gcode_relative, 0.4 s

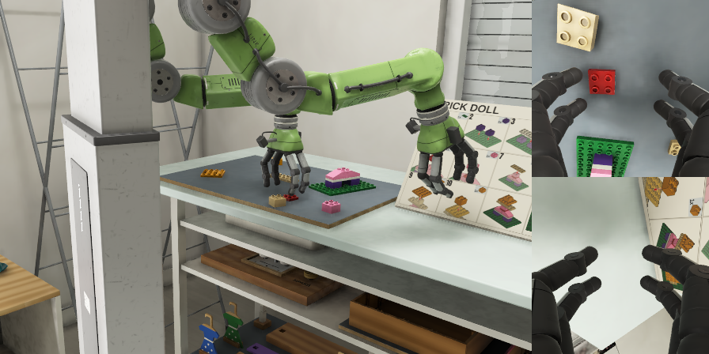R 523 -277 122, 39 -7 -92, 92 -4 40, 44, tips 18 -30 147, 18 30 146, -18 30 146, -18 -30 146. L 353 111 44, 0 0 -100, -17 99 0, 76, tips 19 46 146, 18 -46 146, -18 -46 147, -18 47 147. Base. Camera -381 -1041 416, 49 83 -25, 86 -50 2

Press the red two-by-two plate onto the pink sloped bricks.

T1 G91 G1 X0.0 Y0.0 Z0.0 A0.0 B0.0 C0.0 S44.0
T2 G91 G1 X2.1 Y-7.1 Z3.1 A0.0 B-0.1 C15.0 S76.3
T2 M100 (ring) 0.0 -1.7 0.0
